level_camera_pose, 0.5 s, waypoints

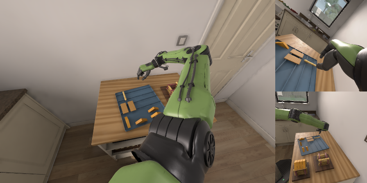R 25 445 568, -35 93 -6, -90 -36 -23, 12, tips 15 28 124, 15 66 126, 6 44 74, -10 40 66. Base. Head -52 46. Camera 651, 0 72 69, 100 0 0
R506611392465593494410464477012t500500500i500500500m500500500r500500500 B500500500 E500500

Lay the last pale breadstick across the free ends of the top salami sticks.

R469603388495599516406501465013i499501500
